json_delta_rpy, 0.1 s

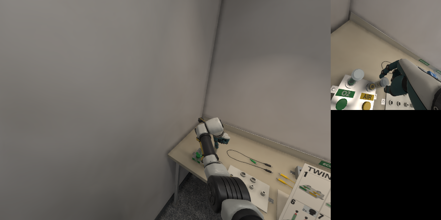R 686 -232 154, -1 1 -100, 67 -74 -1, 3, tips 0 34 124, 29 58 125, 7 45 70, -10 42 62, -21 40 57. Base. Camera 84 10 719, 86 12 -49, 14 -99 0

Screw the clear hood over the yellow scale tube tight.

{"arm": {"grip": 0.00, "thumb": {"thumb_x": 1.2, "thumb_y": 0.3, "thumb_z": -0.8}, "index": {"index_x": -1.4, "index_y": -0.1, "index_z": -0.5}}}
